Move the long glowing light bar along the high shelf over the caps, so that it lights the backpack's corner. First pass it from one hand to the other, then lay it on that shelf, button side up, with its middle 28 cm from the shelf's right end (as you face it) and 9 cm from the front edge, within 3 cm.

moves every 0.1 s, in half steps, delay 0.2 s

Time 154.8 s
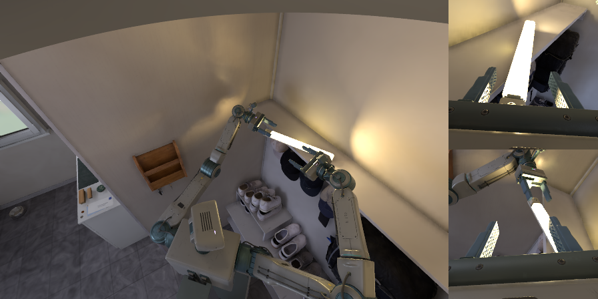C547 R569669400453526584572456554072e579680268 L555686458583527452450500413075e465727429

hold
hold
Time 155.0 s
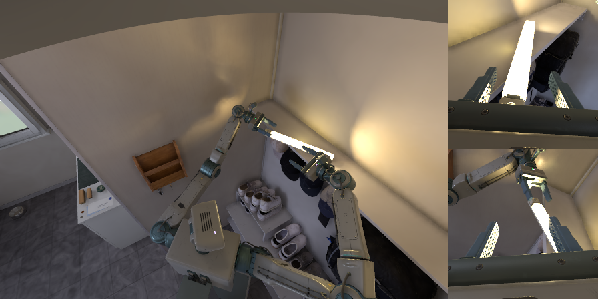C547 R569669400453526584572456554072e579680268 L555686458583527452450500413075e465727429

L498510498500502500493
L503524497500506500500
L509538496
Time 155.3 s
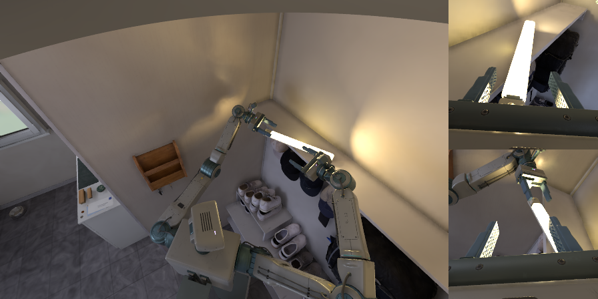C547 R569669400453526584572456554072e579680268 L556686458583527452450500413075e465727429

L513544497500506500500
L513542499
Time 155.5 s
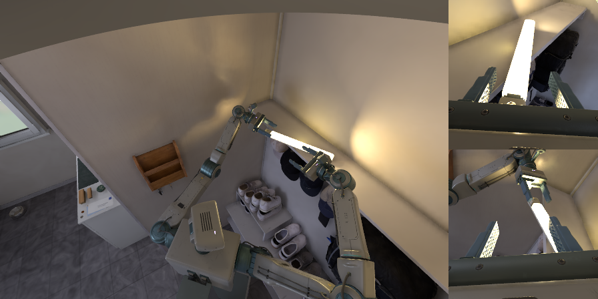C547 R569669400453526584572456554072e579680268 L556687458583527451449500414075e466728429

L511534498500504500500
R495496497 L504520499
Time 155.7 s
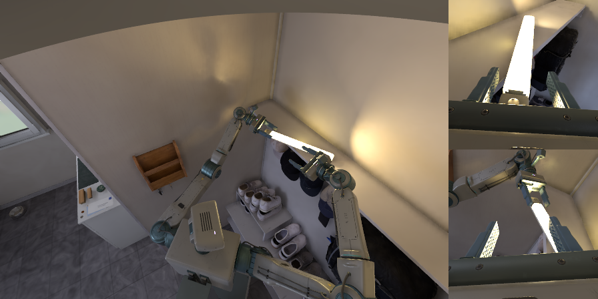C547 R569669400453526584572456554072e579680268 L557691458582527450448500415068e466730429

hold
R493496496 L495500497
